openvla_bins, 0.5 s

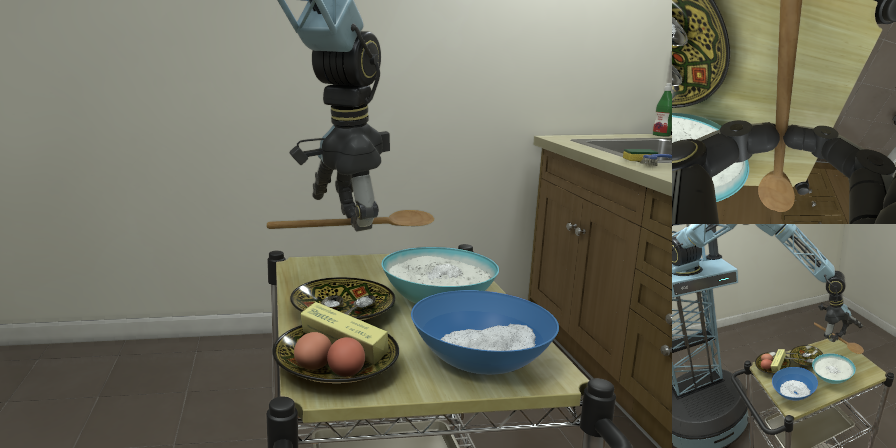R 33 -3 1062, 6 91 42, -30 -39 87, 3, tips 0 -16 157, 30 126 156, 0 10 159, -30 126 155. Camera 392, 0 -96 -28

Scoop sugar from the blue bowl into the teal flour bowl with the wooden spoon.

127 180 151 119 130 120 0 128 128 128 128 128 128 128 128 128 128 128 128
